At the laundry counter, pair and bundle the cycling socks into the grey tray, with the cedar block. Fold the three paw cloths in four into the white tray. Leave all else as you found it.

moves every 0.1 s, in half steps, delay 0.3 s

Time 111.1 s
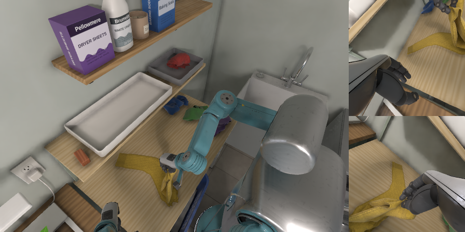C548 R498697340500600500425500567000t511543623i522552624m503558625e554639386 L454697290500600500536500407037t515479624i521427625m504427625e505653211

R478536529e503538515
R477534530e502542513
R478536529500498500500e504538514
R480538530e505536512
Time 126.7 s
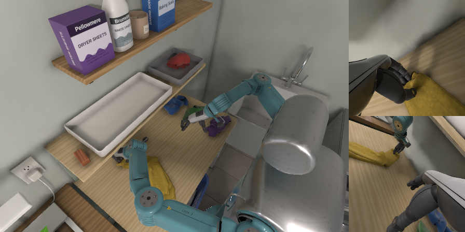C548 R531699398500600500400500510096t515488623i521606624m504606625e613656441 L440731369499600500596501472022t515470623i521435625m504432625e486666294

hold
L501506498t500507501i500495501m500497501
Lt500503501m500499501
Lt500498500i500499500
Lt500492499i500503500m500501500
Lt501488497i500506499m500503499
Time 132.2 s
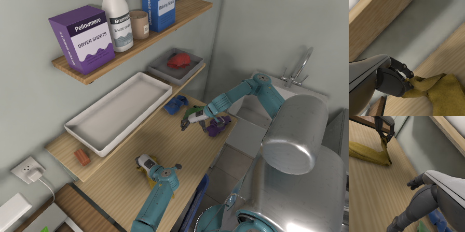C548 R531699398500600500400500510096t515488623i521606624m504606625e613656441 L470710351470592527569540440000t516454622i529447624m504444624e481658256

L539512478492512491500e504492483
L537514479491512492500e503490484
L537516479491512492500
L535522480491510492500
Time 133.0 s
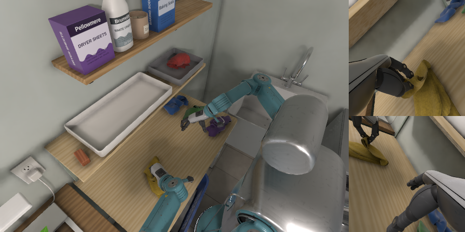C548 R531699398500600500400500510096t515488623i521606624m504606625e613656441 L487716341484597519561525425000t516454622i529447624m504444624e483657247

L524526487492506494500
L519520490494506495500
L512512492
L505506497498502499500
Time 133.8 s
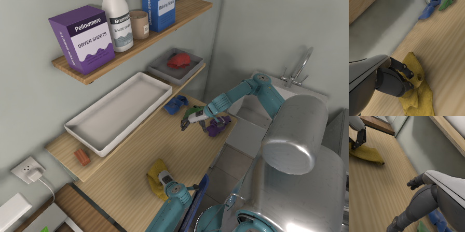C548 R531699398500600500400500510096t515488623i521606624m504606625e613656441 L496725336492599511556514418000t516454622i529447624m504444624e484660246

Lt502479489i491512494m501507496
Lt500499498i492500499m500497500
Lt500519502i495488501m500487501
Lt502524503i497484501m500486501
Lt502525502i498483500m500487500
Lt500512501i499492500m500495500
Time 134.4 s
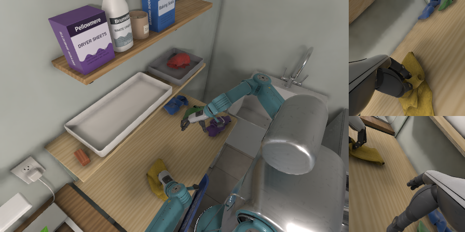C548 R531699398500600500400500510096t515488623i521606624m504606625e613656441 L496725336492599511556514418000t513455622i523443625m504441625e484660246

Lt500503500i500498500
hold
hold
L501496498t500503500i500497500m500496500e499490502
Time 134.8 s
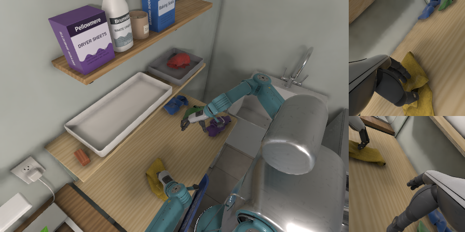C548 R531699398500600500400500510096t515488623i521606624m504606625e613656441 L496725336492599511556514418037t515479624i521428625m504428625e484660246

L501490498t500509500i500491500m500491500
L501484498t500513500i500487500m500487500
L501478498
L501470498
L500468500
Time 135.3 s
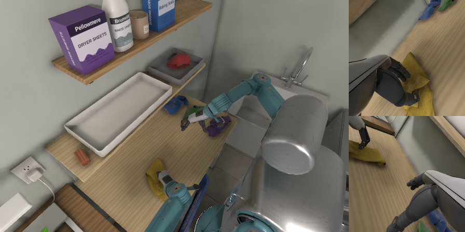C548 R531699398500600500400500510096t515488623i521606624m504606625e613656441 L496723336493599511556514418047t515484624i521422625m504422626e483658246

L496470505
L491474511498498499500
L485482521497496497500
L480488530495494496500
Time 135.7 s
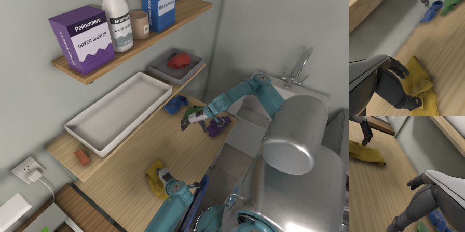C548 R531699398500600500400500510096t515488623i521606624m504606625e613656441 L496717335492599512556514418062t515492624i521415625m504415625e484655245

L475492536495494496500
L472492539495494496500e492482543
L472494539495494496500e494480544
L473494538494494498500
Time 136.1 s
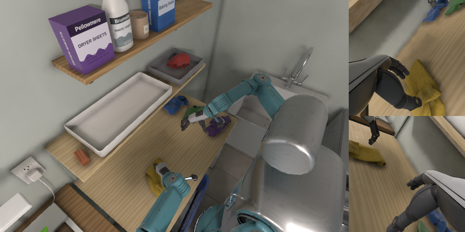C548 R531699398500600500400500510096t515488623i521606624m504606625e613656441 L493713340494599509559510420062t515492624i521414625m504415625e483652249

L476496535494494498500
L478496529497494497500
L483498520498496499500
L491498513498498499500
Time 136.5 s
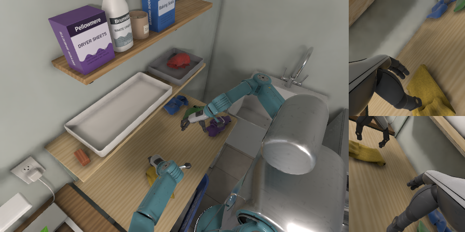C548 R531699398500600500400500510096t515488623i521606624m504606625e613656441 L487712349497600504563505422062t515492624i521414625m504414625e481649258

hold
hold
hold
L497504500
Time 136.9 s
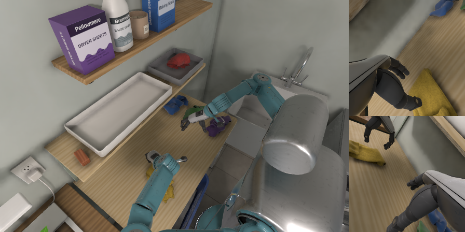C548 R531699398500600500400500510096t515488623i521606624m504606625e613656441 L484712353498600502565503424062t515492624i521414625m504414625e481648263

L496508505
L492512509498498499500
L490518512498496499500
L488522514498496499500
L488526514497498497500
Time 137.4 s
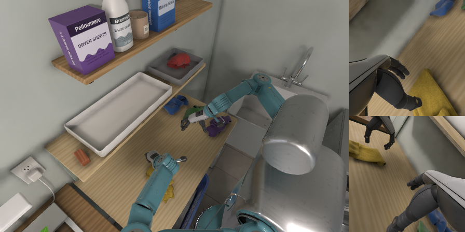C548 R531699398500600500400500510096t515488623i521606624m504606625e613656441 L484712353498600503565503424062t515492624i521414625m504414625e481648264

L490528512498498499500
L494530508
L497530503
L497530500
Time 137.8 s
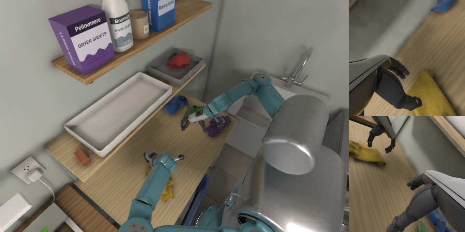C548 R531699398500600500400500510096t515488623i521606624m504606625e613656441 L481717356500600501566501425062t515492624i521414625m504414625e480651268

L497528500e501508508
L500524500e501508508
L500516500500500500500
L500512500
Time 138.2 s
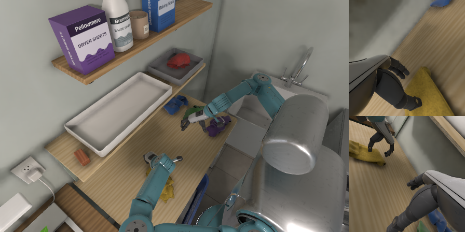C548 R531699398500600500400500510096t515488623i521606624m504606625e613656441 L480723357500600501567501426062t515492624i521414625m504414625e480655269

hold
hold
hold
hold
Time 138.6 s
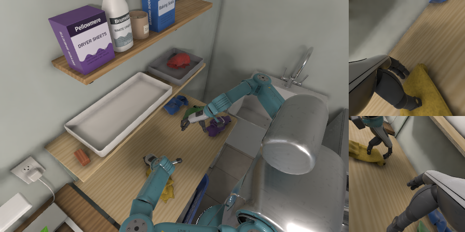C548 R531699398500600500400500510096t515488623i521606624m504606625e613656441 L480727357500600500567500426062t515492624i521414625m504414625e480656270

L500504500
L500506500
L500506500
L500504500
L500504500
hold
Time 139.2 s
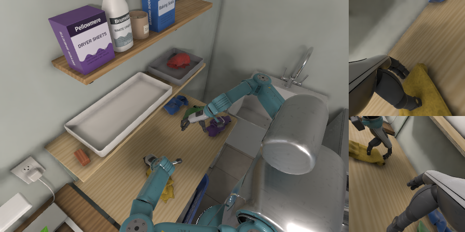C548 R531699398500600500400500510096t515488623i521606624m504606625e613656441 L480728357500600500567500426062t515492624i521414625m504414625e480657270

L500502500
L500504500t499501500
hold
hold
